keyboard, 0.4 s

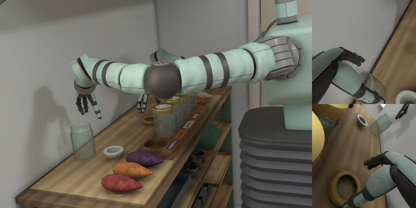R -63 462 1442, 1 100 0, -69 0 -72, 81, tips 13 -10 103, 18 88 105, 3 89 106. L -246 375 1159, 16 98 13, 65 0 -76, 81, tips 12 8 104, 18 -86 105, 4 -87 106. Base. Camera 539, -3 30 95, 100 9 0

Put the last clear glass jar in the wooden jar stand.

R> a1 f17 w2 q27 L> a38 f3 s6 k6 e2 j8
